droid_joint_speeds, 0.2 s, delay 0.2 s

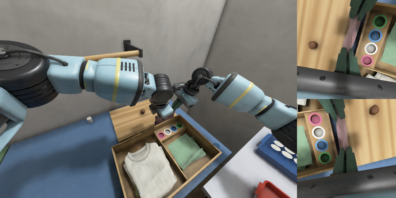R joints 109 34 -70 82 -85 82 -76, 597 -129 120, 3 43 -90, 84 48 26, 3. L joints 139 3 -111 87 91 -64 23, 556 -56 119, 34 -9 -94, -83 -49 -25, 3. Torso joints 367. Base. Head 0 38. Camera 215 0 482, 79 0 -61, 0 -100 0

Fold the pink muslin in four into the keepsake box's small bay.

[-0.13, 0.31, -0.02, 0.42, 0.04, 0.02, 0.14, 0.97, -0.01, -0.15, -0.04, 0.19, -0.01, 0.11, 0.35, 0.95, 0.003, 0.000, 0.000, 0.00, 0.00, 0.00]
